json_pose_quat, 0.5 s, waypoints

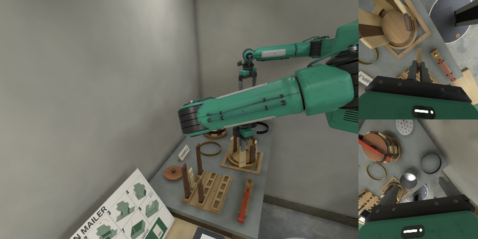R 662 -348 342, 0 -1 -100, -22 -97 1, 110. L 452 61 175, 0 1 -100, -88 47 1, 10. Base. Camera 26 809 770, 69 -58 -44, -68 -72 -11
{"right": {"position": [0.662, -0.348, 0.342], "rotation": [0.005, 0.994, -0.113, 0.002], "gripper": 0.110}, "left": {"position": [0.452, 0.061, 0.175], "rotation": [0.000, 0.514, -0.858, -0.004], "gripper": 0.010}, "base": [0.000, 0.000, 0.000]}

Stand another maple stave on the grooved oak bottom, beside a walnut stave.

{"left": {"position": [0.459, -0.003, 0.152], "rotation": [-0.001, 0.426, -0.905, -0.003], "gripper": 0.000}, "base": [0.000, 0.000, -0.001]}
